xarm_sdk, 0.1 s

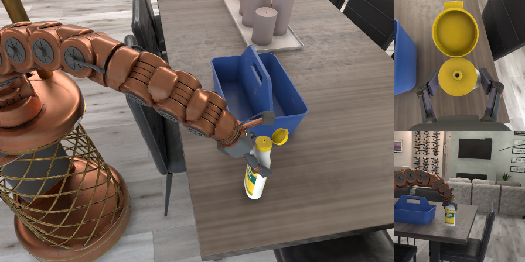R 830 234 162, 52 42 -74, 63 -78 0, 78. Camera 954 -223 753, -39 55 -74, 81 58 0
arm.set_servo_cartesian([829.7, 234.4, 162.2, 179.9, -42.2, 38.8])
arm.set_gripper_position(694)

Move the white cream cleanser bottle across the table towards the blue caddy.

arm.set_servo_cartesian([786.5, 234.7, 164.0, 180.5, -42.0, 46.4])
arm.set_gripper_position(608)
